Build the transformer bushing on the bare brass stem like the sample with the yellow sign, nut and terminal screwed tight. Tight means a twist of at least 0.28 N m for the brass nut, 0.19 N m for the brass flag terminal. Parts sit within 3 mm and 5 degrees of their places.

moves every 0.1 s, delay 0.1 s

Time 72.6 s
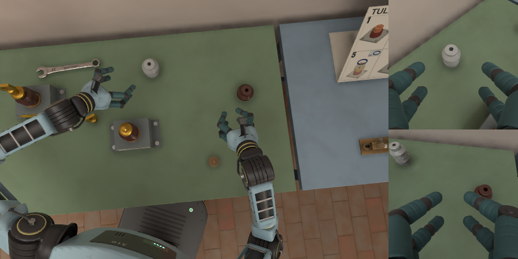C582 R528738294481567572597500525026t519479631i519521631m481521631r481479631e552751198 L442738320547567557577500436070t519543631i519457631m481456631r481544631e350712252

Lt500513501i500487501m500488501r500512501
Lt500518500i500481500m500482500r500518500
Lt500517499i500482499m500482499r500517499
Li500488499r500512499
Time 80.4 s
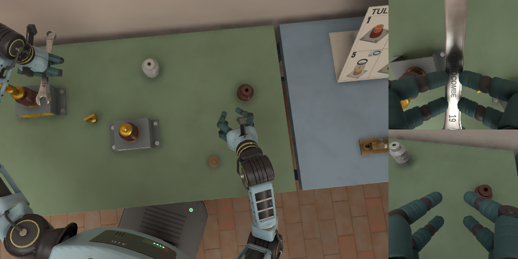C582 R528738294481567572597500526026t519479631i519521631m481521631r481479631e552751198 L388735328500600501600500505009t519513607i519488607m481487608r481513608e355703261

L511490466499466499500
L512491465499466500500
L513493464499466500500
L515495462499466500500
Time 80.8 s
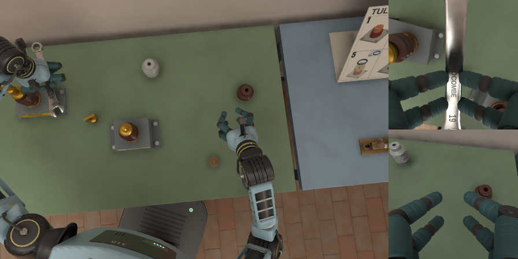C582 R528738294481567572597500526026t519479631i519521631m481521631r481479631e552751198 L392732317500600501590500543009t519513607i519488607m481487608r481513608e350702256

L516496460499466499500
L519499458499466499500
L522502456499466499500
L526507455499467499500
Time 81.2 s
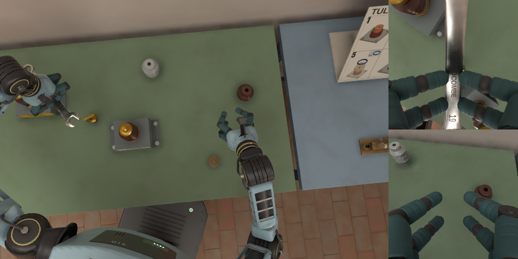C582 R528738294481567572597500526026t519479631i519521631m481521631r481479631e552751198 L396731306500600501571499571009t519513607i519488607m481487608r481513608e347700252

L529511456499468499500
L531516462499474499500
L531520471499484499500
L527521481499492499500
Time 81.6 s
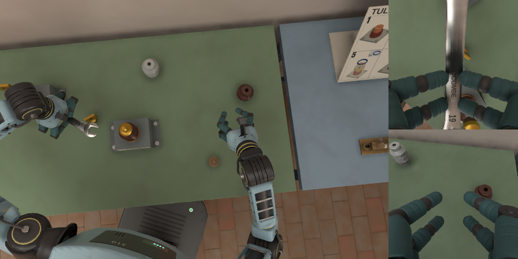C582 R528738293481567572597500525026t519479631i519521631m481521631r481479631e552751198 L405734292500600501540499591009t519513607i519488607m481487608r481513608e345698248

L522520490
L515514495
L509508497
hold
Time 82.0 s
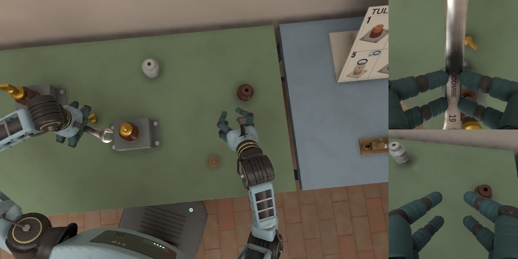C582 R528738294481567572597500525026t519479631i519521631m481521631r481479631e552751198 L413742288500600500534500594009t519513607i519488607m481487608r481513608e347702252

hold
L500499499
hold
L501499500
L503501504
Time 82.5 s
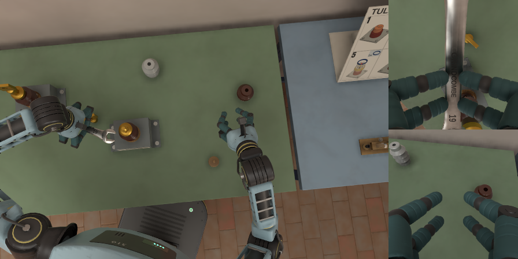C582 R528738294481567572597500525026t519479631i519521631m481521631r481479631e552751198 L414742287500600500534500594009t519513607i519488607m481487608r481513608e348702252

L506503508500499500500t500487489
L509504512
L510505513
L511503509501499500500
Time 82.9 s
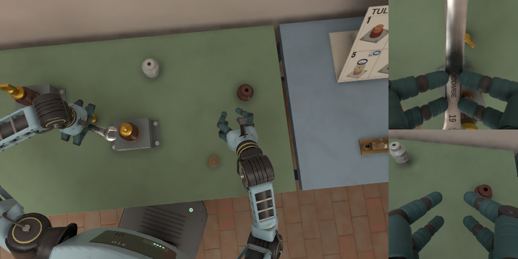C582 R528738293481567572597500525026t519479631i519521631m481521631r481479631e552751198 L415743290501600500533500594009t519513607i519488607m481487608r481513608e349704254

L510501504
L509499500
L507499499
L506499500
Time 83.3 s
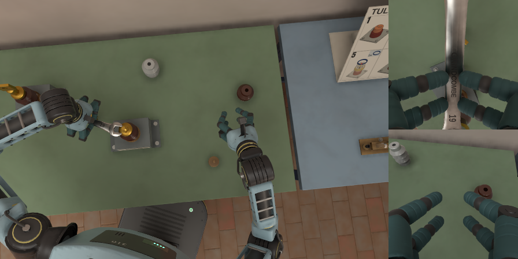C582 R528738294481567572597500525026t519479631i519521631m481521631r481479631e552751198 L418744293500600500532499595009t519513607i519488607m481487608r481513608e353707258

L505499500
L505498501500502501500
L505498503500503501500
L506498505500505500500
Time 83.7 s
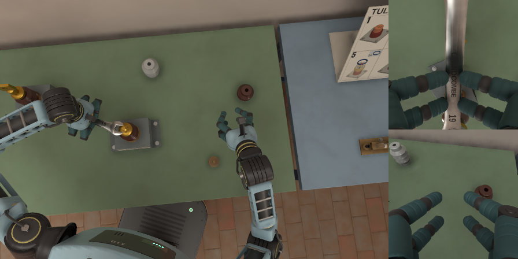C582 R527738294481567572597500526026t519479631i519521631m481521631r481479631e552751198 L419744293500600500533500594009t519513607i519488607m481487608r481513608e354708259

L506499506500507500500
L507499507501508500500
L508499507501508500500
L508499505501507500500
